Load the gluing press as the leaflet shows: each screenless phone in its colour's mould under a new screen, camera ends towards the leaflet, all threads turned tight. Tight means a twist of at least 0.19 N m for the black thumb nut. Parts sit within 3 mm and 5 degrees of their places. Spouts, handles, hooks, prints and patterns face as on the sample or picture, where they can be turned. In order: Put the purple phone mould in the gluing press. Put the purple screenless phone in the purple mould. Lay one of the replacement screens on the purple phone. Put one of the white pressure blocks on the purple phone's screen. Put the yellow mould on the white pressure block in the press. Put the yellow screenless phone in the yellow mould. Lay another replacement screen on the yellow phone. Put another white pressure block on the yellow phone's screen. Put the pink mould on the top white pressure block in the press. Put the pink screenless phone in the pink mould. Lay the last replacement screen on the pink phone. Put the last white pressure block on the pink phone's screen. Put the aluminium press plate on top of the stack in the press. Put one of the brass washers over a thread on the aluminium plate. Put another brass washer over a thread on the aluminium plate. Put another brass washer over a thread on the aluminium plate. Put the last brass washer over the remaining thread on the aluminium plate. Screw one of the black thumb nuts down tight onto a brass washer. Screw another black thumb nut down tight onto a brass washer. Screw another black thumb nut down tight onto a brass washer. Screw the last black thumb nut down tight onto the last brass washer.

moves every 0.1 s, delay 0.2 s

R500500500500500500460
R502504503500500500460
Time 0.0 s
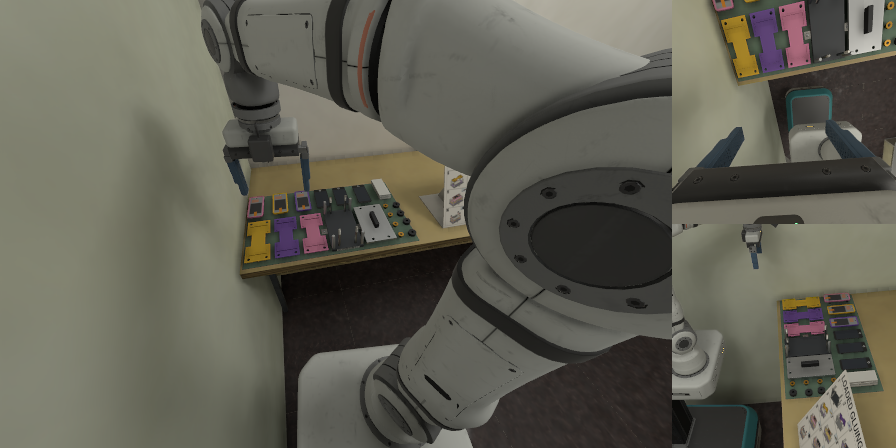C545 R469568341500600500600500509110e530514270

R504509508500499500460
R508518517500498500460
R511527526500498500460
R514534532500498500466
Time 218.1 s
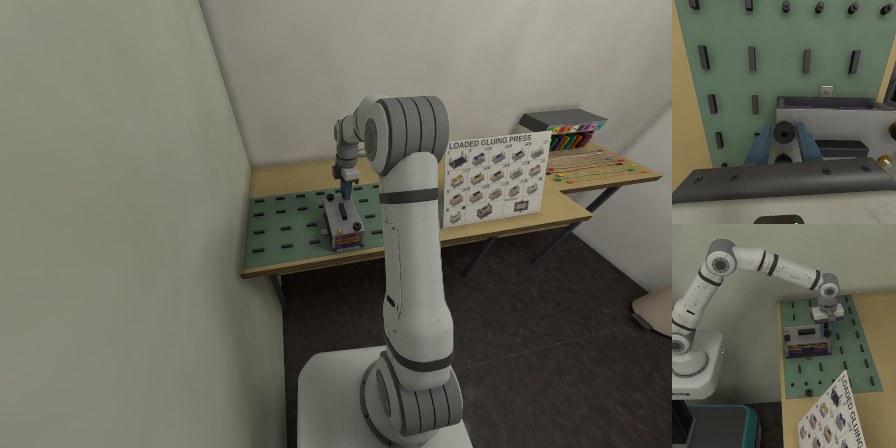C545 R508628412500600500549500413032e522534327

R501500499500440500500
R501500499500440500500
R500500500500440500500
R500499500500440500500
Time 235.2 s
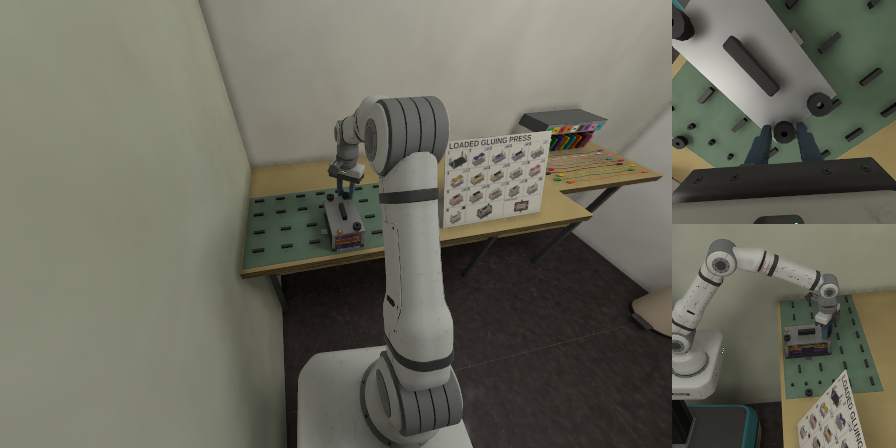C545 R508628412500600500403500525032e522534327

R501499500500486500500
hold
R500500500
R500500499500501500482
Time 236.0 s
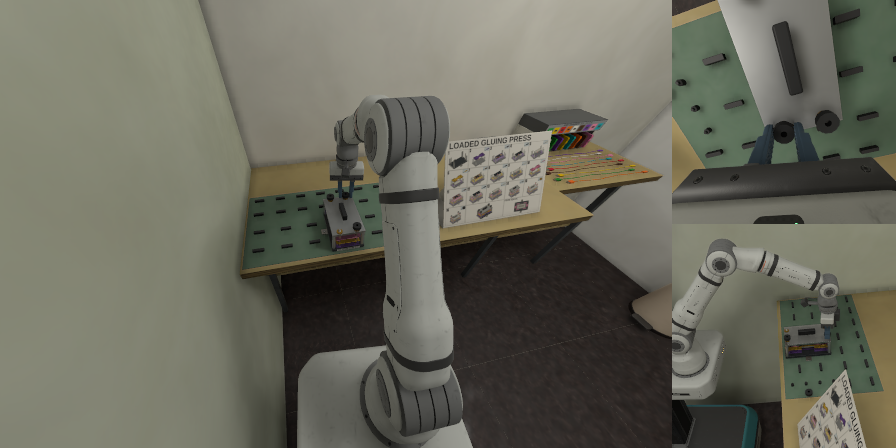C545 R509629412500600500400500500025e522534327

hold
R500500500500523500500
R500500500500546500500
R500500500500559500500
R500500500500559500500
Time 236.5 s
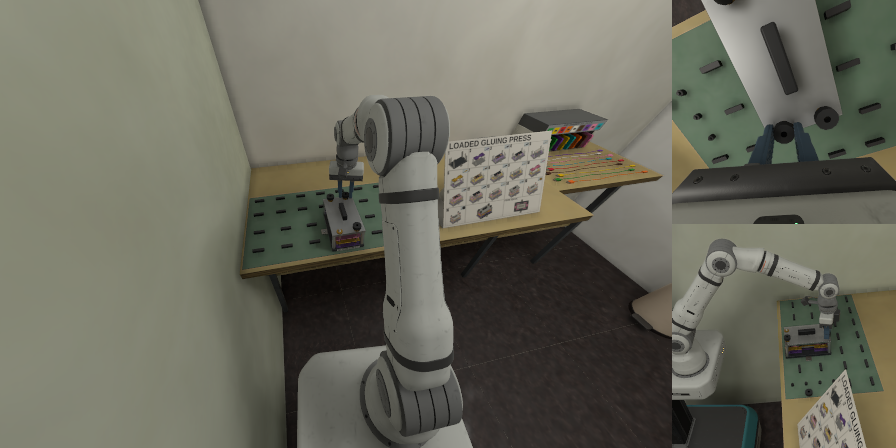C545 R508629412500600500408500539025e522534327

R500500500500560500500
R500500500500560500500
R500500500500560500500
R500500500500560500500
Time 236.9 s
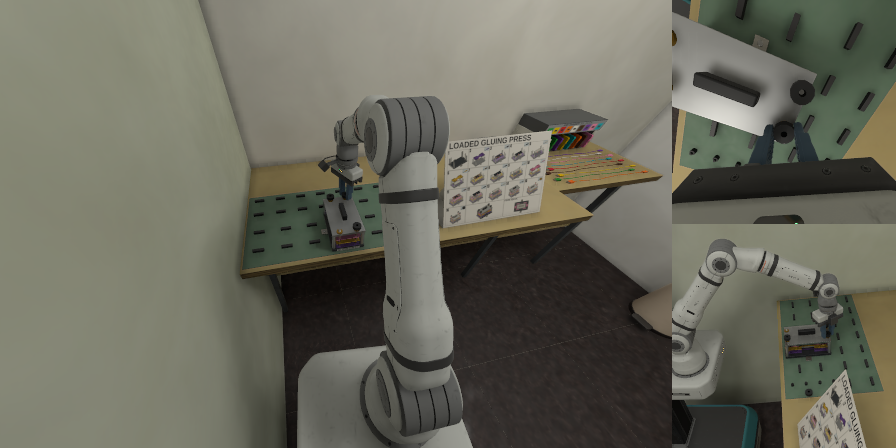C545 R509629412500600500457500590025e522534327

R500500500500561500500
R500500500500562500500
R500500500500562500500
R500500500500562500500
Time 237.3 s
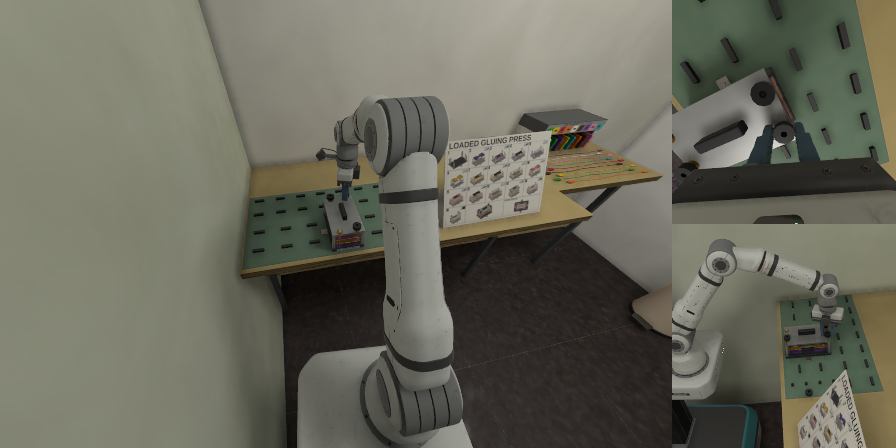C545 R508629412500600500536500593027e522534327

R500500500500561500500
R500500500500562500500
R500499500500562500500
R500499500500562500500
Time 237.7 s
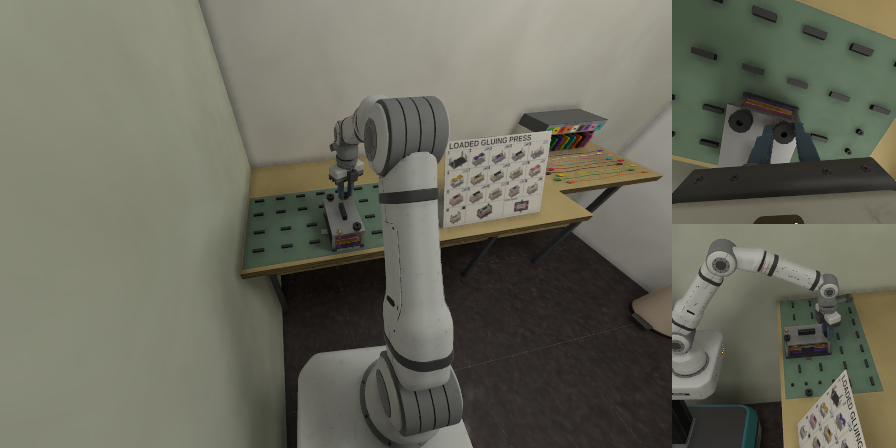C545 R509629412501600500593500536027e522534327

R500499500500561500500
R500500500500561500500
R500500500500562500500
R500500500500562500500
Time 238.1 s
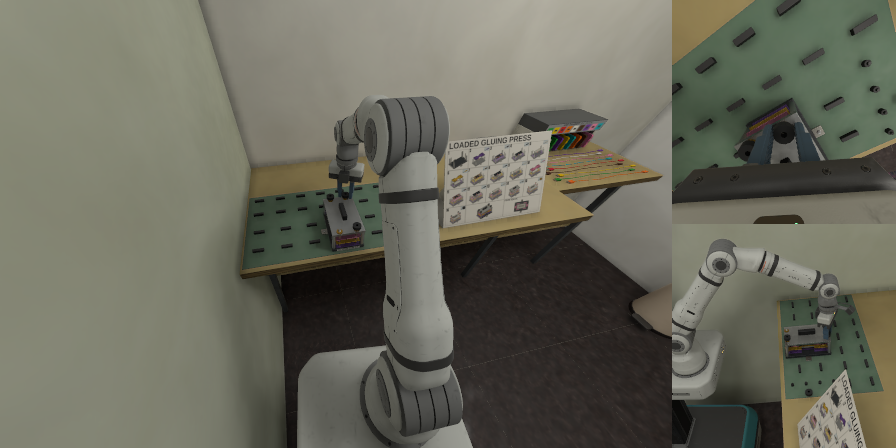C545 R508629412500600500589500455027e522534327

R500500500500561500500
R500500500500562500500
R500500500500562500500
R500500500500562500500
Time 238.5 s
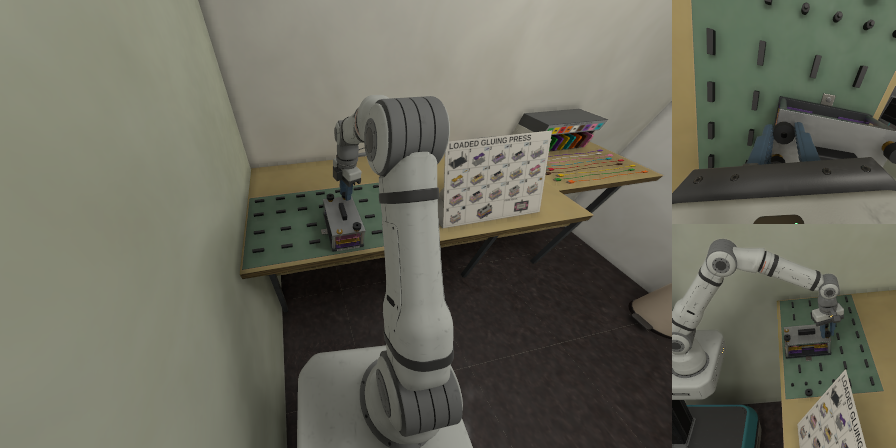C545 R509629412500600500516500401026e522534327

R500500500500561500500
R500499500500561500500
R500499500500555500500
R500499501500545500500
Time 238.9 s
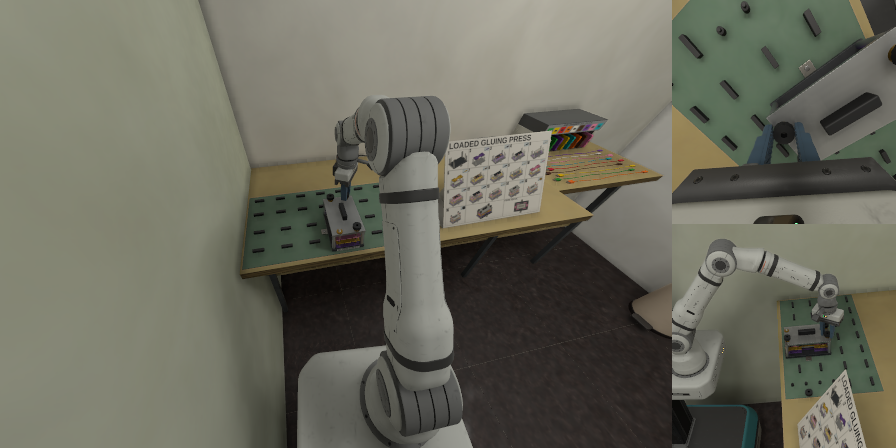C545 R509629412500600500447500415027e522534327

R500499501500528500500
hold
hold
hold
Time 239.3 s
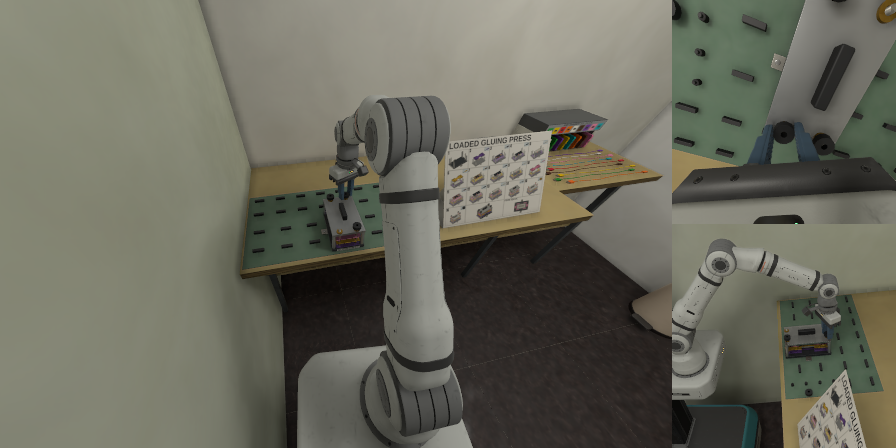C545 R508629412500600500417500444027e522534327

R500500500500502500510
R500500500500501500508
hold
hold
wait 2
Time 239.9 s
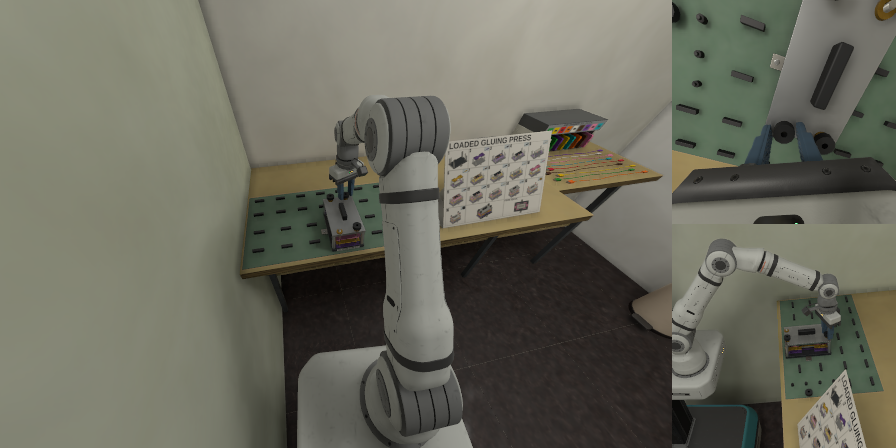C545 R508629412500600500417500444034e522534327

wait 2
R500491500500500500503
R502483499
R508482498500499500500
R517488495500494500500
